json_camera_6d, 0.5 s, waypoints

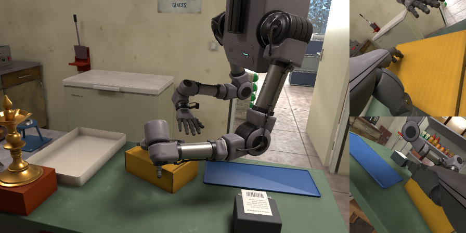R 69 94 1281, 5 100 -4, 18 -5 -98, 30, tips 55 104 74, 30 143 97, 5 154 102, -20 144 97, -44 123 85. L -68 173 1054, -5 88 47, 18 47 -87, 96, tips 16 37 107, 29 -130 106, 5 -133 105, -19 -133 102, -45 -125 81. Base. Camera 607, 3 -94 -35
{"right": {"position": [0.069, 0.094, 1.281], "rotation": [0.983, -0.037, 0.182, 0.180, -0.048, -0.982], "gripper": 0.030, "thumb": [0.055, 0.104, 0.074], "index": [0.030, 0.143, 0.097], "middle": [0.005, 0.154, 0.102], "ring": [-0.020, 0.144, 0.097], "little": [-0.044, 0.123, 0.085]}, "left": {"position": [-0.068, 0.173, 1.054], "rotation": [0.983, -0.038, 0.180, 0.177, 0.467, -0.866], "gripper": 0.096, "thumb": [0.016, 0.037, 0.107], "index": [0.029, -0.130, 0.106], "middle": [0.005, -0.133, 0.105], "ring": [-0.019, -0.133, 0.102], "little": [-0.045, -0.125, 0.081]}, "base": [0.000, 0.000, 0.000]}

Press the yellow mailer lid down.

{"right": {"position": [0.069, 0.093, 1.280], "rotation": [0.983, -0.037, 0.182, 0.181, -0.049, -0.982], "gripper": 0.030, "thumb": [0.055, 0.104, 0.074], "index": [0.030, 0.144, 0.097], "middle": [0.005, 0.154, 0.101], "ring": [-0.020, 0.144, 0.097], "little": [-0.044, 0.122, 0.085]}, "left": {"position": [-0.072, 0.124, 1.028], "rotation": [0.982, -0.039, 0.184, 0.181, 0.449, -0.875], "gripper": 0.096, "thumb": [0.015, 0.038, 0.106], "index": [0.029, -0.132, 0.105], "middle": [0.005, -0.133, 0.105], "ring": [-0.019, -0.132, 0.103], "little": [-0.045, -0.125, 0.081]}, "base": [0.000, 0.000, 0.000]}
